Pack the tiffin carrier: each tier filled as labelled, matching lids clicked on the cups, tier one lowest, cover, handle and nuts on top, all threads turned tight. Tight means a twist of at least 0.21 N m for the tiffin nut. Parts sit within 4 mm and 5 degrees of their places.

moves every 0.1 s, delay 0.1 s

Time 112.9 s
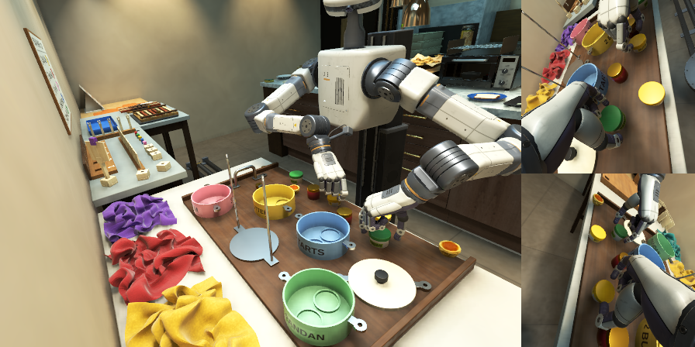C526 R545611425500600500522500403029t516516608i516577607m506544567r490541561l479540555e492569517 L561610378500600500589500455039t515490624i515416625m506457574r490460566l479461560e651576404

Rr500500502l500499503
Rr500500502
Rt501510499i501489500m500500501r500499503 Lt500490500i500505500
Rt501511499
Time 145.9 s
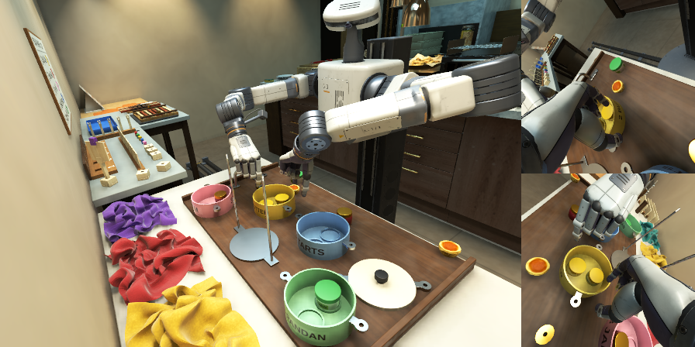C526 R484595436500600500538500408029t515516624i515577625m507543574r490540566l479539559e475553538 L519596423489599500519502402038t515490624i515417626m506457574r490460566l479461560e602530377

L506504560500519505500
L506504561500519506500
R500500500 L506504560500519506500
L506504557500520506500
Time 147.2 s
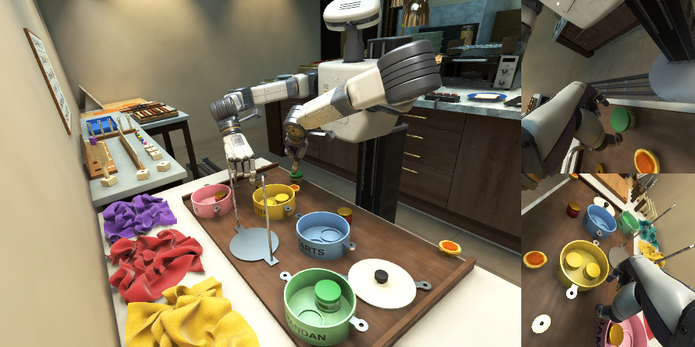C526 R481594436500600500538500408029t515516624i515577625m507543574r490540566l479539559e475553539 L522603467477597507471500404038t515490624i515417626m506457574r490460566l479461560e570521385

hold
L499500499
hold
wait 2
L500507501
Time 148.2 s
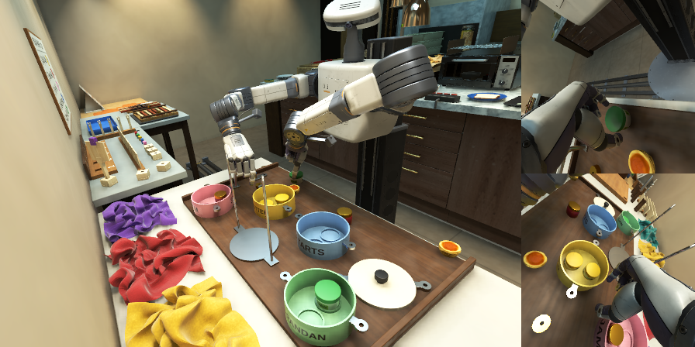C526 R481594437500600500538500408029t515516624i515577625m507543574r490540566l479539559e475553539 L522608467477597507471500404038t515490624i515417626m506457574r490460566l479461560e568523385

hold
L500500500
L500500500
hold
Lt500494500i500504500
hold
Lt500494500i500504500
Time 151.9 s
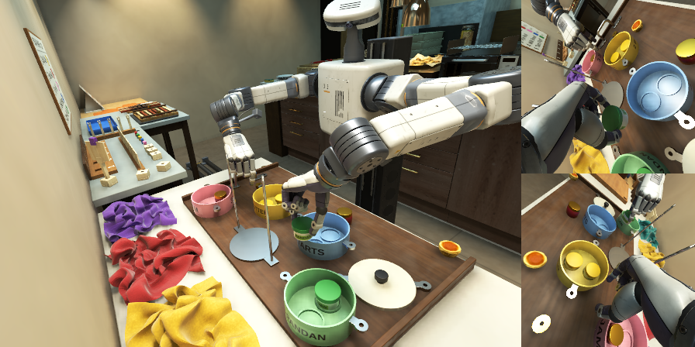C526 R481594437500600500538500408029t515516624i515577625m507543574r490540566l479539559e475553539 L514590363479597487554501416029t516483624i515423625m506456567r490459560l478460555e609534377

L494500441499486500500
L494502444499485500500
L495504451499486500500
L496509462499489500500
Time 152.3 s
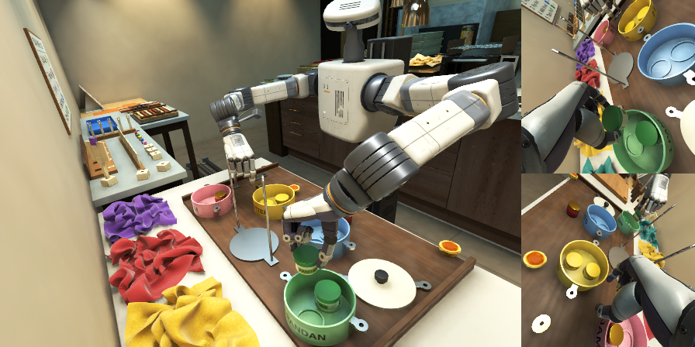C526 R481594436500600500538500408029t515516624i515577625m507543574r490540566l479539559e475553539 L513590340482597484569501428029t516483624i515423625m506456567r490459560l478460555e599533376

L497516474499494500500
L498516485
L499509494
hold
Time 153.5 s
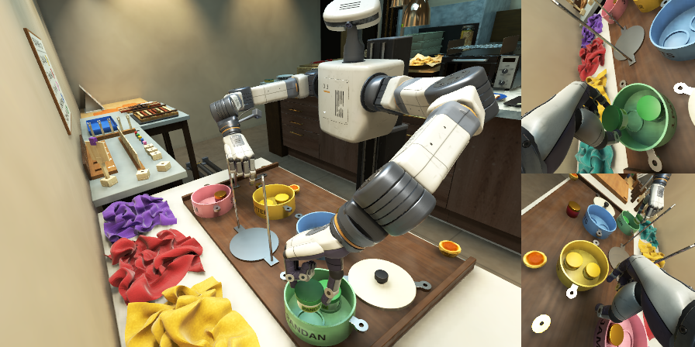C526 R481594436500600500538500408029t515516624i515577625m507543574r490540566l479539559e475553539 L511596329485597481580500440029t516483624i515423625m506456567r490459560l478460555e592534376

L500525501
L500525500
L500522500500499500500
L500515500
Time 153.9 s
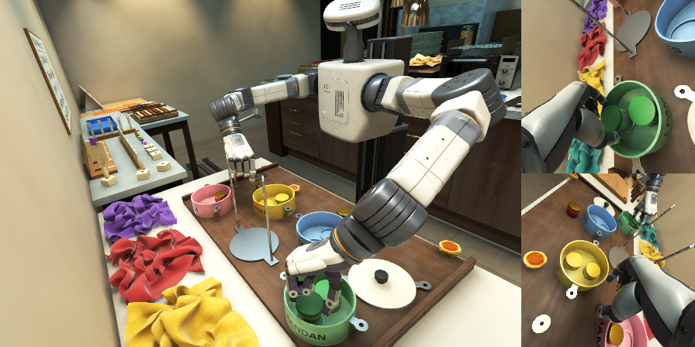C526 R481594436500600500538500408029t515516624i515577625m507543574r490540566l479539559e475553539 L511605329488597479586500450029t516483624i515423625m506456567r490459560l478460555e594536376

L500507500
L500502500
hold
hold
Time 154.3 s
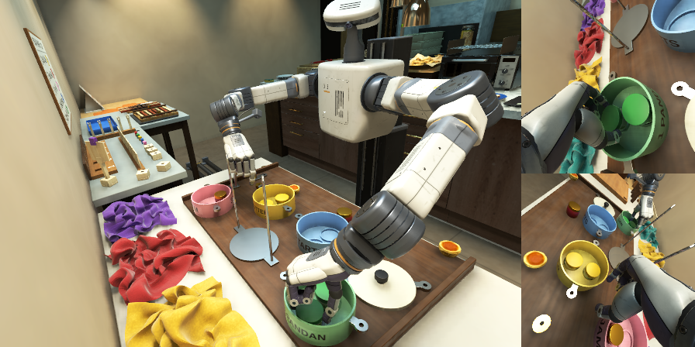C526 R481594437500600500538500408029t515516624i515577625m507543574r490540566l479539559e475553539 L511609329488597479587500450029t516483624i515423625m506456567r490459560l478460555e593537376

hold
Lt500496500i500504500
Lt500499500i500501500
Lt500501500i500499500
Lt500503500i500497500
Lt500503500
hold
L500500500i500499500m500500502r500500502l500500502
Lm500501504r500501503l500501503
L500498500m500501505r500501504e499496501
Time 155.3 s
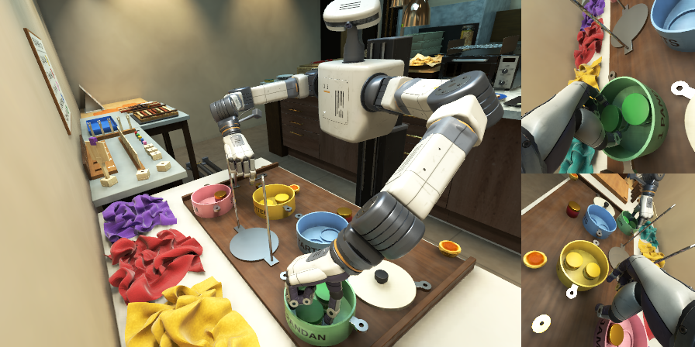C526 R481594437500600500538500408029t515516624i515577625m507543574r490540566l479539559e475553539 L511609329488597479587500450034t515487624i515420625m506456568r490459560l478460555e593537376

L500489500m500500504r500501503l501501503e500492501
L500479500500499500500m500500503e504488502
L501476502501494501500r500500502e511487501
L502479502503487501500l500500501
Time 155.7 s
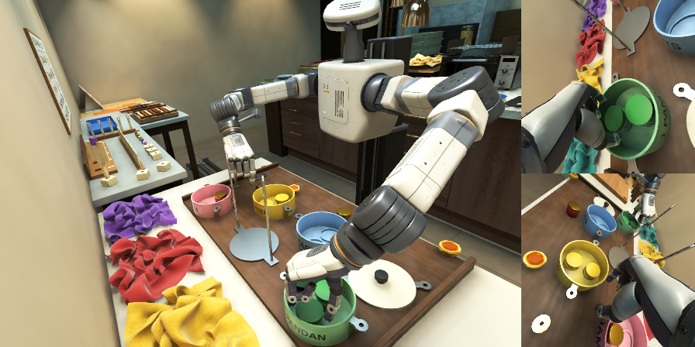C526 R481594436500600500538500408029t515516624i515577625m507543574r490540566l479539559e475553539 L511605329488597479587500451034t515487624i515420625m506456573r490460565l479461559e593534376

L502484503505480500500
L502488502505475500500e521490502
L502490503505473500500
L503490503505473501500
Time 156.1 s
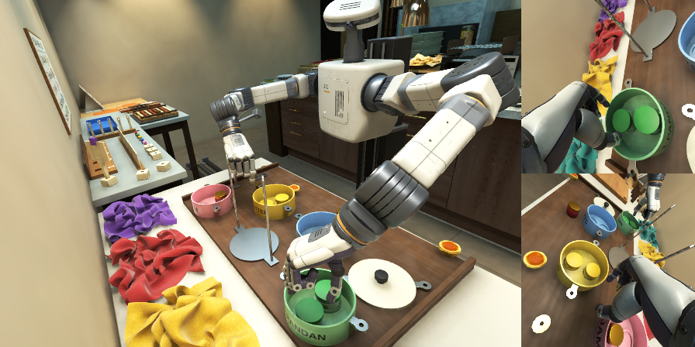C526 R481594436500600500538500408029t515516624i515577625m507543574r490540566l479539559e475553539 L512599330492598482596502473034t515487624i515420625m506457574r490460566l479461560e600529377

L503490504506472501500
L502491503506474501500
L501494502504482500500
hold
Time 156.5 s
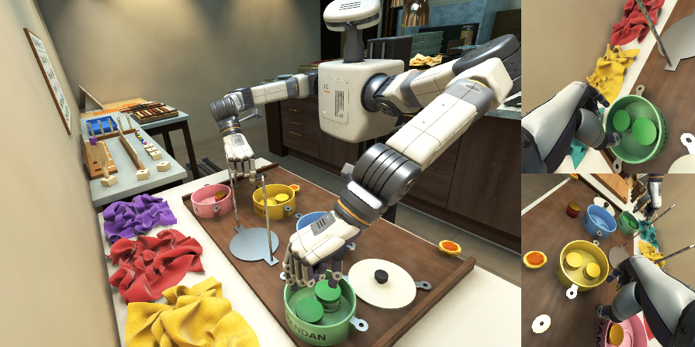C526 R481594437500600500538500408029t515516624i515577625m507543574r490540566l479539559e475553539 L514595331497599487599505509034t515487624i515420625m506457574r490460566l479461560e604522379

hold
hold
hold
hold
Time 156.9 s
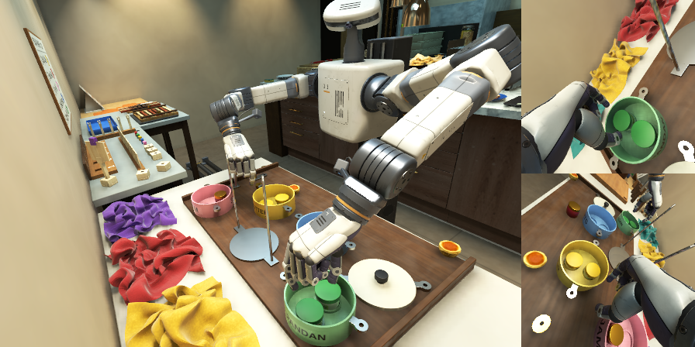C526 R481594436500600500538500408029t515516624i515577625m507543574r490540566l479539559e475553539 L514594331498599488599504516034t515487624i515420625m506457574r490460566l479461560e604519380

Lt500502500i500497500m500500501
Lt499513501i501484498m499497512r499501505l500500501
Lt498530496i503466491m498473535r498491528l500500515
Lt499541487i505462487m497435538r494457548l497480540
Lt500536482i505467484m499420522r497417535l492438539
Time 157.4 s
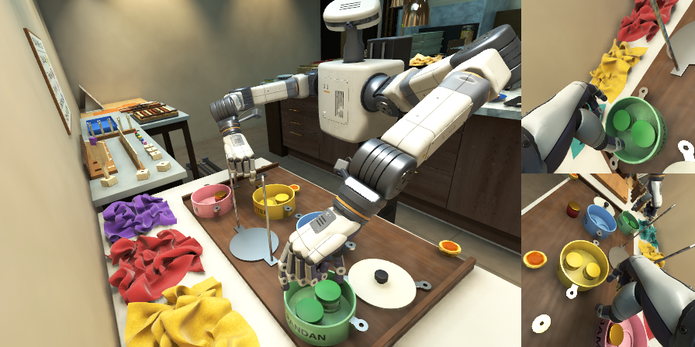C526 R481594436500600500538500408029t515516624i515577625m507543574r490540566l479539559e475553539 L514594331498599488599504516070t514506624i517397621m505446598r489458582l479462568e604520380

Lt500522485i504480488m500441502r499424515l490416510
Lt501510491m500472494r502451494l493436490
Lm500489495r502479490l499471482
Ll500491490
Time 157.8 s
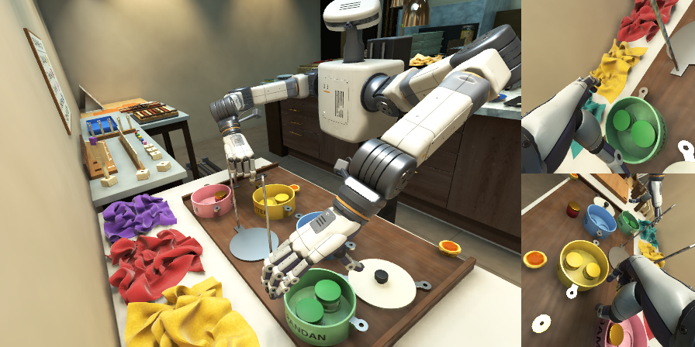C526 R481594437500600500538500408029t515516624i515577625m507543574r490540566l479539559e475553539 L514594331498599488599504516096t515536607i521370607m504375611r488377609l469381591e604520380

L500500500501497500500t500496504i500505504m500502503r500501501l501499499
L501501501502493500500m500504504l501501501
L501502502503487500500t500496504i500505504r500504504l501502503
L502503503504481500500t500498500i499500500m501500500r500502502
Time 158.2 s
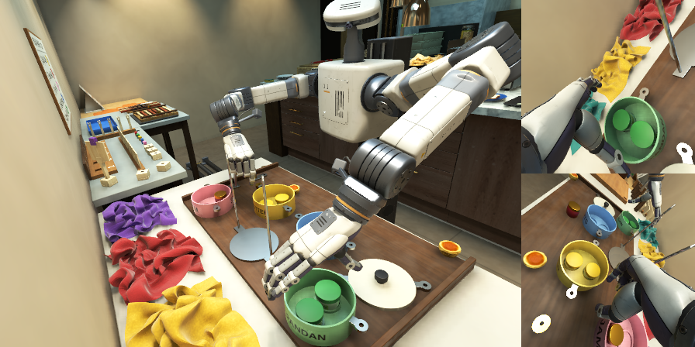C526 R481594436500600500538500408029t515516624i515577625m507543574r490540566l479539559e475553539 L514595331498599490598504522096t515533610i521374610m504374612r488374608l471379588e603518380

L502503503504476500500t500497502i500501501m500501500
L502504502505474500500t500499500i500499499m500500501
L502504502505474501500t500498501i500501501m500501501e470472519
L502504501505475501500i500501501m500501501e470478518
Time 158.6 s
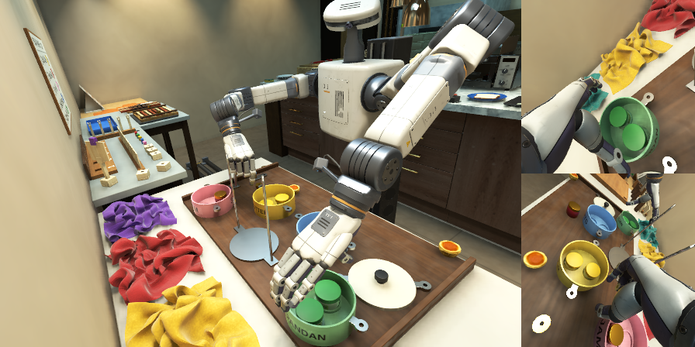C526 R481594437500600500538500408029t515516624i515577625m507543574r490540566l479539559e475553539 L515596333500600496586502552096t515531611i521375611m504375613r488375610l471379588e595507385

L503507502504480500500t500499501e475485514
L502512502502488500500t500501500i500501501e482494507
L502513503501495500500
L502509501t500499501i500502501m500501501
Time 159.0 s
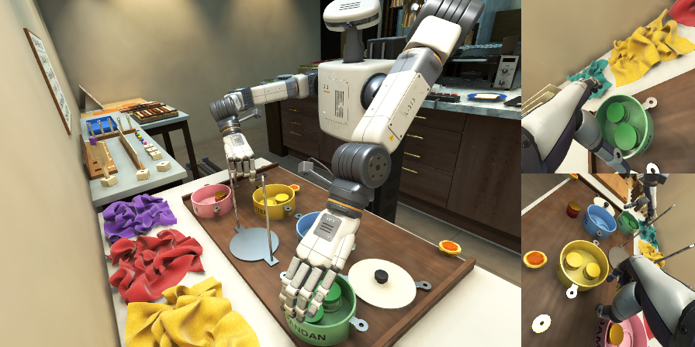C526 R481594437500600500538500408029t515516624i515577625m507543574r490540566l479539559e475553539 L516599334500600500572501570096t515530612i521376612m504376613r488375610l471379588e586501390

Lt500501500i500500501m500499500
Lt500500501i500499500
Lt500501500i500499500m500499500
L500501500
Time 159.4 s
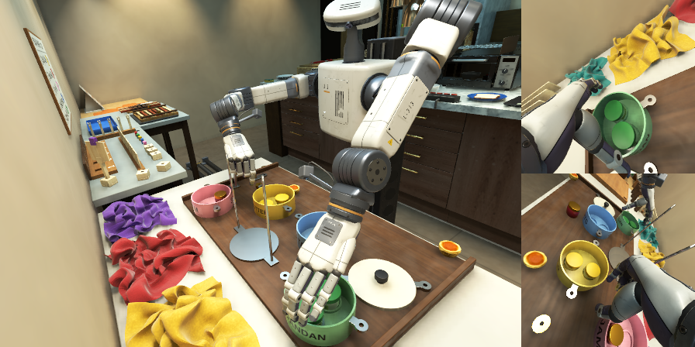C526 R481594437500600500538500408029t515516624i515577625m507543574r490540566l479539559e475553539 L516601334500600500571500570096t515531612i521376613m504375614r488375610l471379588e585502390

L500507500
L501515499
L500519499
L500518499
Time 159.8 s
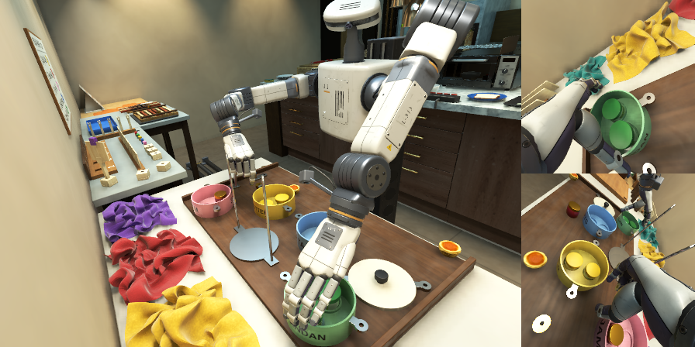C526 R481594437500600500538500408029t515516624i515577625m507543574r490540566l479539559e475553539 L516604334500600500571500570096t515531612i521376612m504375614r488375610l471379588e584503390

L500511500
hold
hold
hold
hold
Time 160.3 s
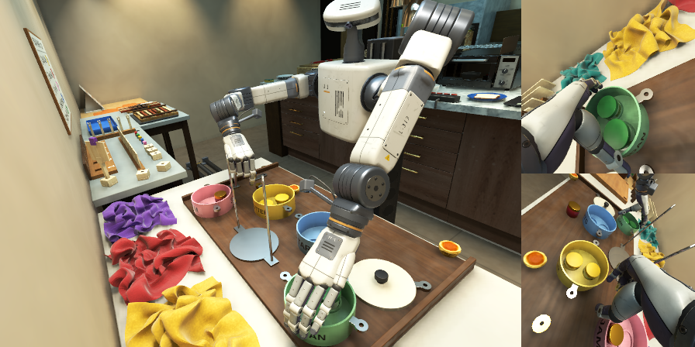C526 R481594437500600500538500408029t515516624i515577625m507543574r490540566l479539559e475553539 L516608334500600500571500570096t515531612i521376612m504375614r488375610l471379588e581505389

Lt500493505i500514510m500513509r500511508l501510510
Lt500488507i500514509
Li500516510m500514509r500512508l501511510
Lt500498502i500507503m500510504r500512506l501511508
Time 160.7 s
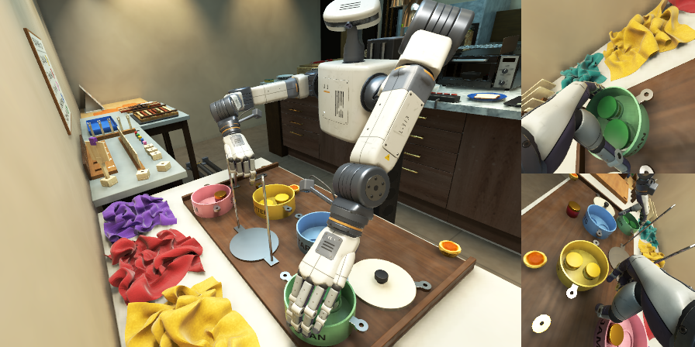C526 R481594437500600500538500408029t515516624i515577625m507543574r490540566l479539559e475553539 L516608334499600500571500570096t515527615i521383619m504385621r488385617l472389598e581505389

Lt500497500i500512505m500502499r500508504l500506504
Lt500490504i500514506m500502499
Lt500483506i499515506m500502499r500501500
Lt499485506m500504500r500501500
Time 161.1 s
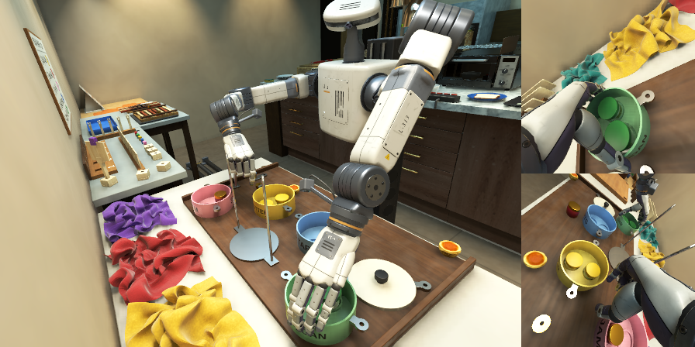C526 R481594437500600500538500408029t515516624i515577625m507543574r490540566l479539559e475553539 L516607334499600500571501570096t516526616i522384620m504387621r488391620l472396603e581505389

Li499518506r500502501
Lt498488504m500505501r501502501
Lr501503501
hold
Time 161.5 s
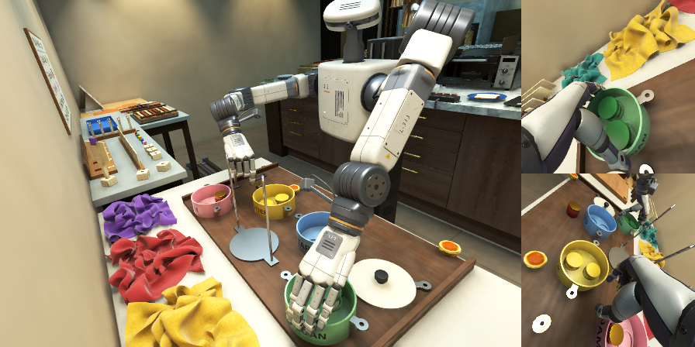C526 R481594437500600500538500408029t515516624i515577625m507543574r490540566l479539559e475553539 L516607334500600500571500570096t516524617i522385620m504386621r488390620l472396603e582505389

hold
L500497499
L500491499500500499500
L499480499
L499468501t497489504i498517506m501506501
L499454502
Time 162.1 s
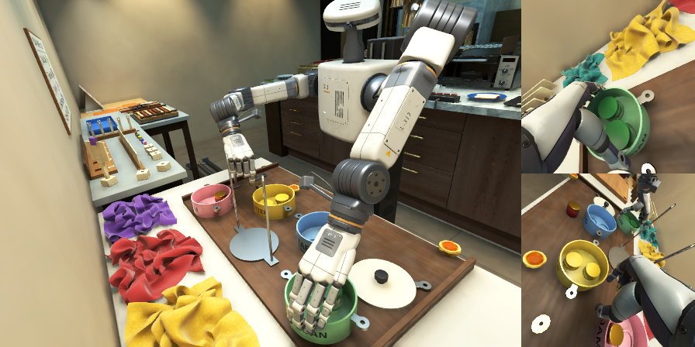C526 R481594436500600500538500408029t515516624i515577625m507543574r490540566l479539559e475553539 L516605333501600500571499570096t516524617i522385620m504386621r488390620l472396603e583504389

L499445503
L497438504e530485506
L496437506e530489505
L494437509e527493503
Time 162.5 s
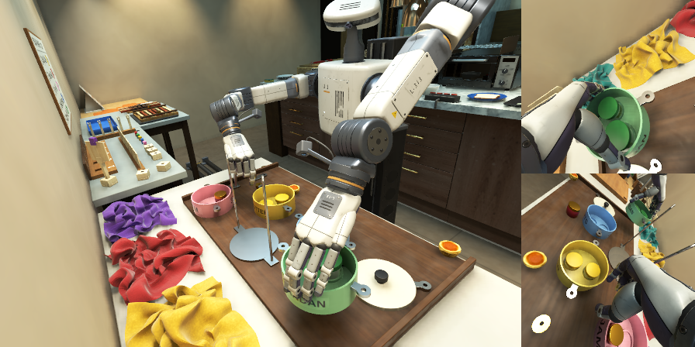C526 R481594436500600500538500408029t515516624i515577625m507543574r490540566l479539559e475553539 L516585334500600500571500570096t515525617i522385620m504387621r488390620l472396602e592497392

L493438512e519492506
L490441516e513494505
L487443520e509496503
L483448527500503500500e504495503
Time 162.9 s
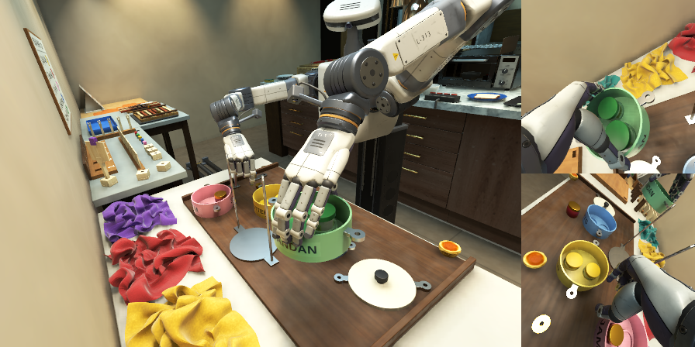C526 R481594436500600500538500408029t515516624i515577625m507543574r490540566l479539559e475553539 L513561339500600500571500570096t515525617i522385620m504387621r488391620l472396602e601494395

L479454534500506500500e499496503
L475466541500508500500t497488504i498515506r502503501e494498502
L471477547500508500500e490499501
L468489551500507500500e486501499
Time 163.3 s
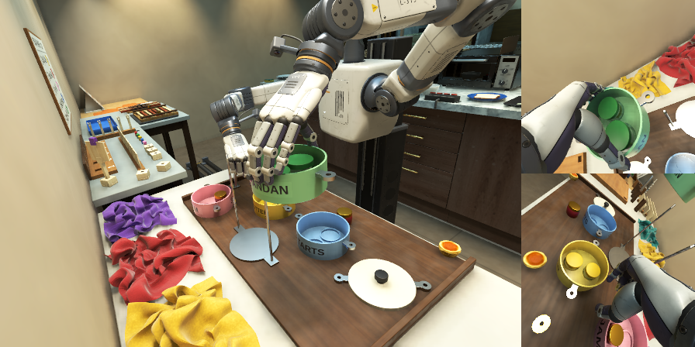C526 R481594436500600500538500408029t515516624i515577625m507543574r490540566l479539559e475553539 L505544351500600500575500566096t515524617i522385620m504387621r488390620l472396602e601493396

L468496552500507500500e483504498
L468501552501507500500t498490503i498512504m500507502r501505501e480505498
L469506551501507501500t502487504i500513503m499509505r499502501l500505503e478505499
L473521543501505501500t502488503i501511502m499508504r498504501e479510495
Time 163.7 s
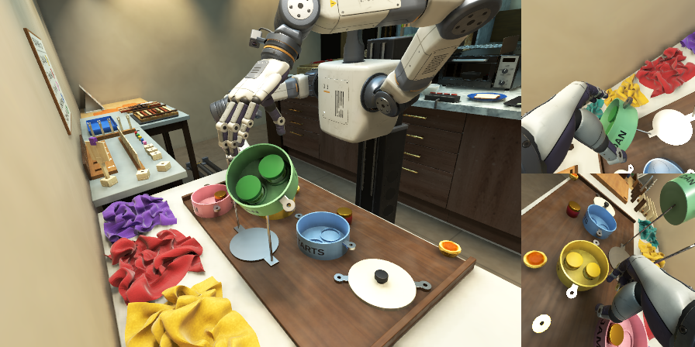C526 R481594437500600500538500408029t515516624i515577625m507543574r490540566l479539559e475553539 L492541371500600500581500558096t513514621i520399626m505392622r489393621l472396602e594494395

L482528529500503500500t502498502i501503499m499504502r498511500l500505503e484510495
L492521513t501499502i501497498m500511500r499512500l501503502
Lt500500501i501496498r500510500l501504502
Lt500496501i500502500m500504500l500504502
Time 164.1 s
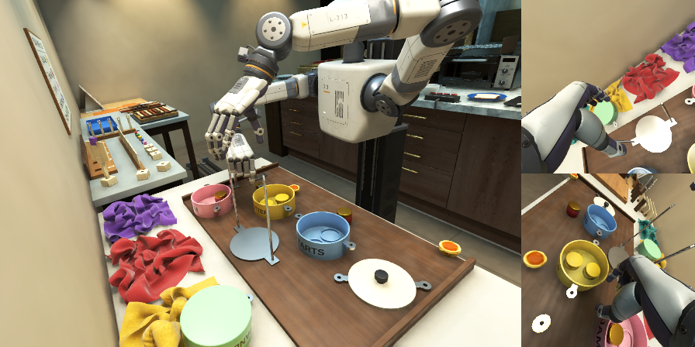C526 R481594436500600500538500408029t515516624i515577625m507543574r490540566l479539559e475553539 L484549383500600500584500554090t515508624i521406626m504400626r487403622l472402606e588496394

Lt500495500i500503500m500503500
L500500500t500496500i500503500
Lt500497500l500501500
Lt500496500
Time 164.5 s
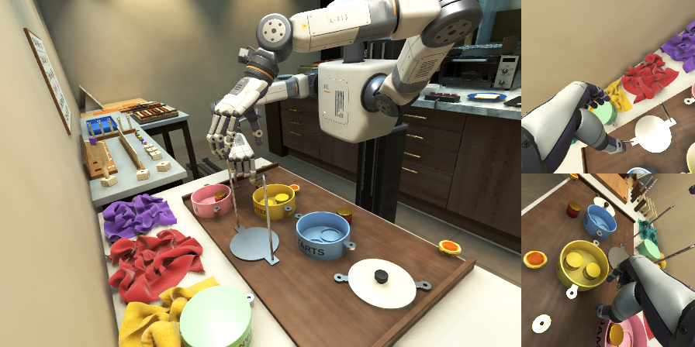C526 R481594437500600500538500408029t515516624i515577625m507543574r490540566l479539559e475553539 L484549383500600500584500554079t515502625i521408626m504407626r488408622l472406607e588496394

R501500500 Lt500495501i500502500m500501500
L501499498t500501500i500501500
L504497493499499500500t500493500i500504500m500502499
L510493485498497501500t500502500i500499500m500500499
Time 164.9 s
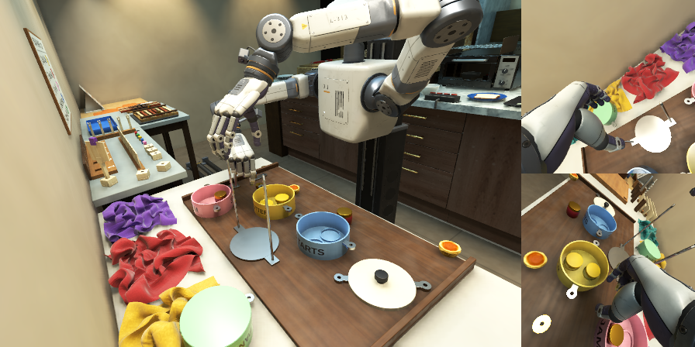C526 R481594437500600500538500408029t515516624i515577625m507543574r490540566l479539559e475553539 L484549383500600500584500554074t515498625i521410626m504409626r488408622l472407607e588496394

L517489475497495502500t500493500i500504500m500502500
L524486467497494502500t500502499i500497500m500498500l501502501
L530484458497492503500t500501499
L537484453497491503500m500498500
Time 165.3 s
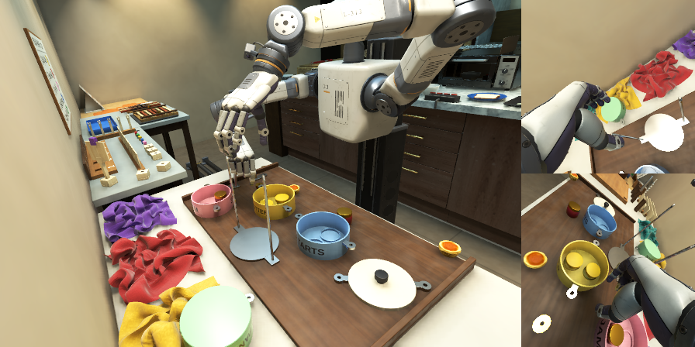C526 R481594437500600500538500408029t515516624i515577625m507543574r490540566l479539559e475553539 L490545374498600497581503559069t515495625i521412626m504410625r488408622l472407607e594497392

L544485448497489503500l500499500e538510493
L550488446497489503500e541514493
L554493446498488503500e542520492
L557500448499488503500e542527491
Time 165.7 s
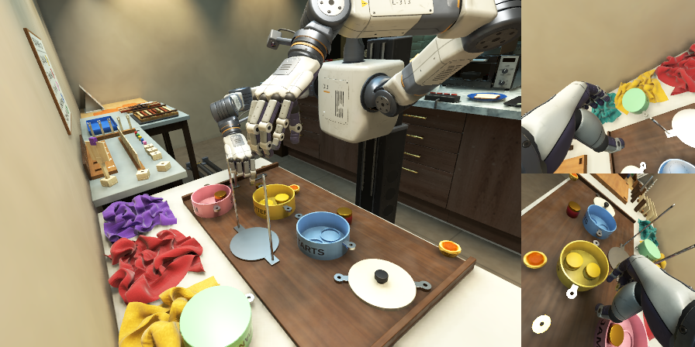C526 R481594436500600500538500408029t515516624i515577625m507543574r490540566l479539559e475553539 L506539355495600492572509569075t515498624i521408626m504408625r488408622l473407608e609501390

L556508451500489502500
L553516457501490501500
L548524463503491501500
L541530469504493501500
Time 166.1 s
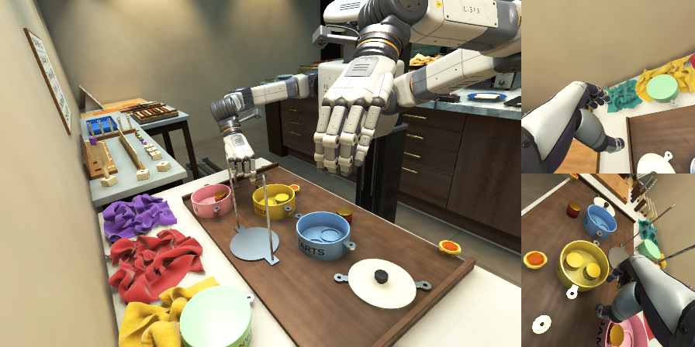C526 R481594436500600500538500408029t515516624i515577625m507543574r490540566l479539559e475553539 L529541337492599491561512579075t515498624i521408626m504408625r488408622l472407608e624514386

L531536476505495501500
L519539483505497500500
L507540491505499499500e500546492
L496538497504501499500e492540491
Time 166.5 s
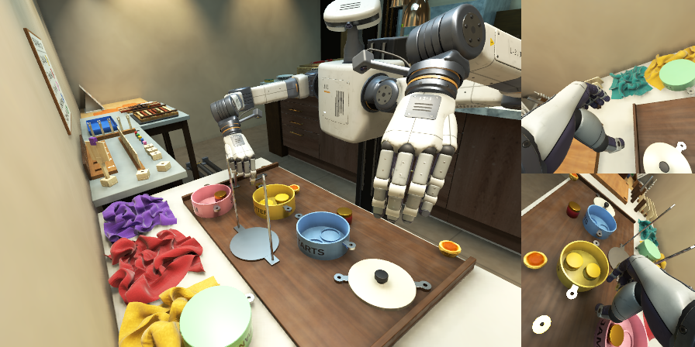C526 R481594436500600500538500408029t515516624i515577625m507543574r490540566l479539559e475553539 L542554327491600497554507584075t515498624i521408626m504408625r488408622l472407608e631534382

L486535503504503499500e485538493
L478531508503505499500e480537492
L472525512502506499500e474535493
L467518515500507499500e470530494
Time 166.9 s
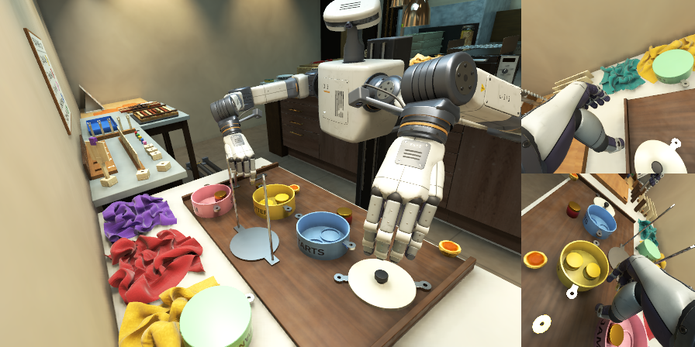C526 R481594437500600500538500408029t515516624i515577625m507543574r490540566l479539559e475553539 L538568327492600503557502582075t515498624i521408626m504408625r488408622l472407608e626550379

L466511517500507498500e468523495
L466507518499507498500e468518496
L469502516498506499500e472514498
L472501515498506500500e476511499
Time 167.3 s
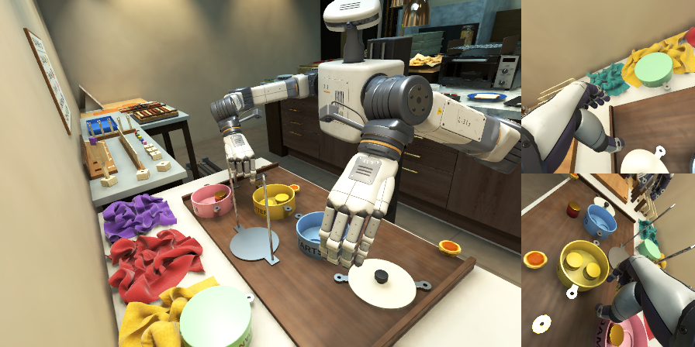C526 R481594436500600500538500408029t515516624i515577625m507543574r490540566l479539559e475553539 L525574333494600504565501576075t515498624i521408626m504408625r488408622l472407608e614560377

L477499514498505500500e479506499
L482498511499504499500e482503499
L488498507499503499500
L494499504
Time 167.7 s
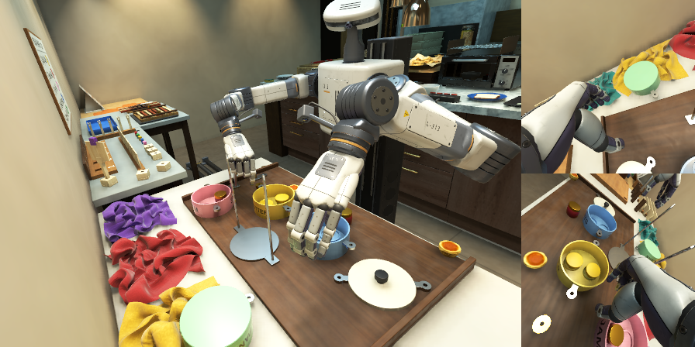C526 R481594436500600500538500408029t515516624i515577625m507543574r490540566l479539559e475553539 L515574338495600502570502572075t515498624i521408626m504408625r488408622l472407608e606563376

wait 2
L500500500
hold
L499500500t500504500i500497500m500497500r500497500l500497499
L492504498t500515499i500487499m500485500r500488500l500489495
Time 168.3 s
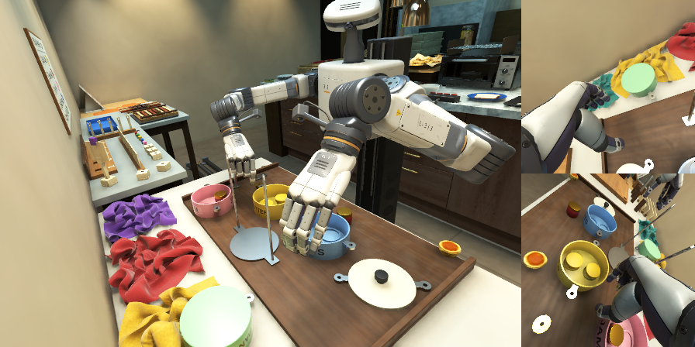C526 R481594436500600500538500408029t515516624i515577625m507543574r490540566l479539559e475553539 L514573339496600502571502571075t515498624i521408626m504408625r488408622l472407608e604563376

L483509496t500523494i500474491m500473493r500476494l500481489
L469516494t501528488i500473486m500474489r500475490l499478485
L459522492t500520488i500480487
L452525491t498512492m500490493r500489493
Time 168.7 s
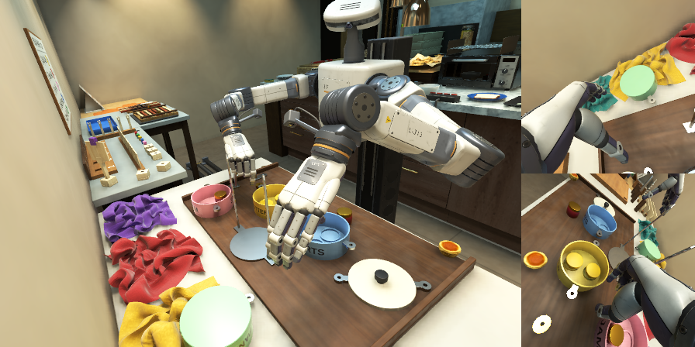C526 R481594437500600500538500408029t515516624i515577625m507543574r490540566l479539559e475553539 L508576338496600502571502571096t515520619i521386619m504384620r487387617l472390598e598565376

L450526490499500501500r500493495l499495495
L450526490l499496496
L451526490t502500499
L451527490
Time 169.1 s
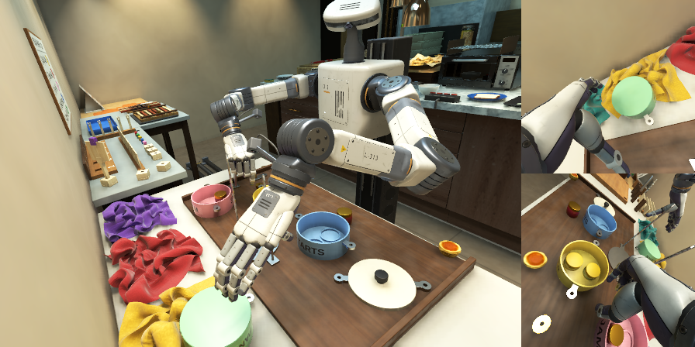C526 R481594436500600500538500408029t515516624i515577625m507543574r490540566l479539559e475553539 L489586334495600502571502570096t513532612i521375611m504375613r487375609l471380590e579569380

L453528490
L464526493
L477523495
L490515497
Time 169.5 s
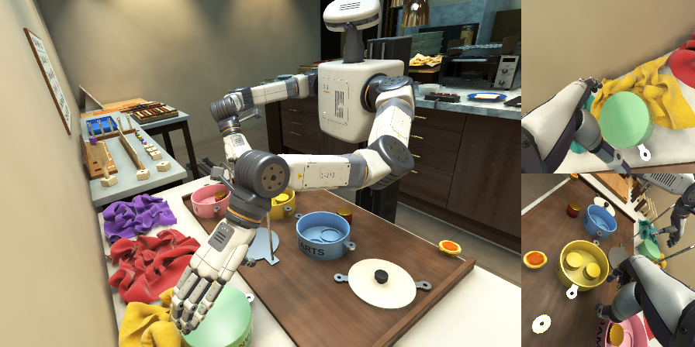C526 R481594436500600500538500408029t515516624i515577625m507543574r490540566l479539559e475553539 L471597330495600502571502570096t515531611i521375611m504375613r487374609l470379588e560568387

hold
hold
hold
L500507499t500499501i500501501m500501501r500501501l500501501
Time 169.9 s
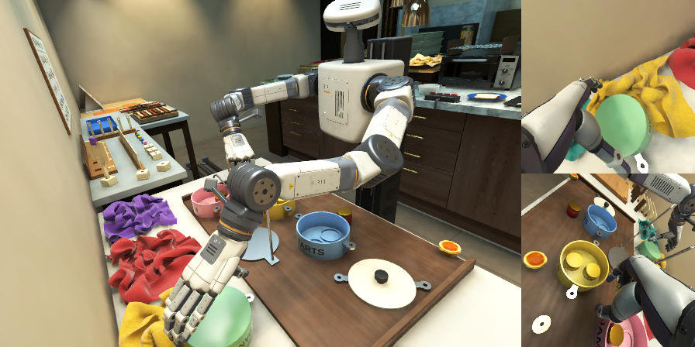C526 R481594436500600500538500408029t515516624i515577625m507543574r490540566l479539559e475553539 L469600329495600501571503571096t515531611i521375611m504375613r487374609l470379588e558568388

L500514499t500497502m500502501
L500518499t500500501m500501501
L500517500
L500515500
